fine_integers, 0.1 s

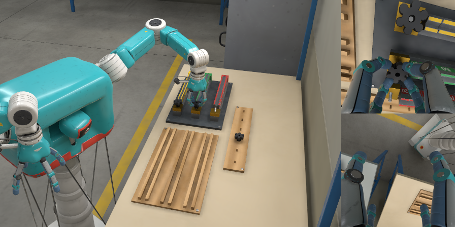R 375 -294 1145, 0 -1 -100, 0 100 -1, 126, tips 0 -73 123, 72 0 123, 0 72 123, -72 0 123. L 298 522 946, 0 0 -100, -99 12 0, 25, tips 0 18 122, 24 0 122, 0 -20 122, -24 0 123. Base. Camera 1140 -657 1871, -53 63 -56, 77 64 0
37483,-29373,114469,0,31413,-86,12610,0,-7256,12322,7238,0,12328,0,7239,12328,-7238,0,12328,29782,52185,94563,-20770,23540,39,2490,0,1810,12244,2386,0,12248,0,-2020,12202,-2361,0,12272,0,0,0

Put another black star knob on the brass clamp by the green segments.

37496,-29409,114452,-2,31414,-80,12610,0,-7253,12323,7235,0,12329,0,7235,12329,-7235,0,12329,29840,52189,94893,-21078,23265,41,754,0,1512,12094,1837,-50,12049,0,-1522,11953,-1813,-50,12073,2,7,-3
